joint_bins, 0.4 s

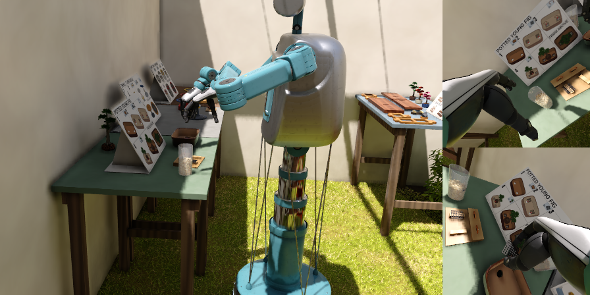R joints 30 43 -30 106 49 -68 4, 487 -232 173, 1 1 -100, 86 51 1, 20, tips 16 22 125, 15 71 126, 6 43 73. L joints 70 38 -81 133 36 -98 87, 395 109 243, 0 0 -100, -100 0 0, 96, tips 15 12 123, 21 -106 124, 4 -106 125. Torso joints 423. Base. Camera 243 1847 678, 4 -95 -30, -100 -5 4

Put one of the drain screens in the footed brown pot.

110 119 139 105 76 139 183 49 127 128 128 128 128 128 128 128 128 128 128 128 128 128 128 128 255 128 128 128 128 128 128 128 128 128 128 128 128 128
